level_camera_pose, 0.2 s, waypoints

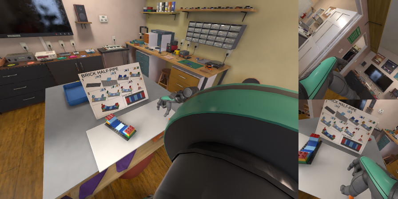R 94 457 467, -24 96 -16, -55 0 84, 33, tips 15 13 125, 15 78 126, 6 44 74, -10 41 66, -21 40 59. L -484 128 -273, -31 2 95, 93 22 30, 96, tips 15 12 123, 21 -106 124, 4 -106 125, -13 -107 122, -28 -104 102. Base. Head -51 36. Camera 554, 2 62 79, 100 -4 0
R524614367476596484445500584033t500500500i500500500m500500500r500500500l500500500 L379532182469502595593522530096t500500500i500500500m500500500r500500500l500500500 B500500500 E500500

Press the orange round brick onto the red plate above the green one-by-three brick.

R530616367472595487458500591021t500509500i500492500
